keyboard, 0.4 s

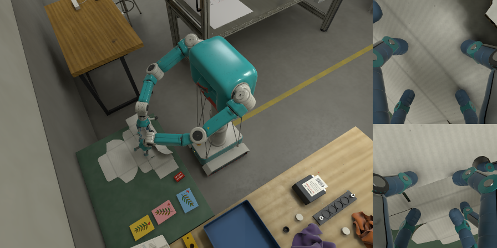R -413 1337 755, -15 95 -28, -44 -32 -84, 56, tips 0 -34 123, 35 0 123, 0 35 123, -35 0 123. L -421 1364 648, -49 86 16, 80 36 48, 79, tips 0 46 123, 47 0 123, 0 -47 123, -47 0 123. Base. Camera 1396, -8 86 51, 100 9 0

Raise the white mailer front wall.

R> d5 r20 w3 z5 L> a1 r1 s1 z19
